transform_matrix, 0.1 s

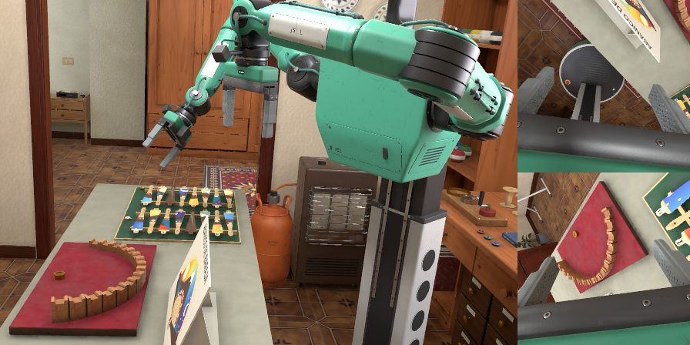R 374 -544 262, 70 1 -72, -68 -30 -66, 110. L 498 -8 460, 0 0 -100, 0 -100 0, 110. Base. Camera 1213 806 672, -65 -70 -27, -74 66 7
right matrix: 0.220 -0.684 0.695 0.374 -0.954 -0.301 0.007 -0.544 0.205 -0.665 -0.719 0.262; gripper: 0.110
left matrix: 1.000 0.000 -0.001 0.498 0.000 -1.000 -0.001 -0.008 -0.001 0.001 -1.000 0.460; gripper: 0.110
base: 0.000 0.000 0.000

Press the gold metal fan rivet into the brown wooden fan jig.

right matrix: 0.515 -0.569 0.641 0.335 -0.782 -0.619 0.079 -0.542 0.352 -0.541 -0.764 0.247
left matrix: 1.000 0.000 0.000 0.498 0.000 -1.000 -0.001 -0.008 0.000 0.001 -1.000 0.460
base: 0.000 0.000 0.001
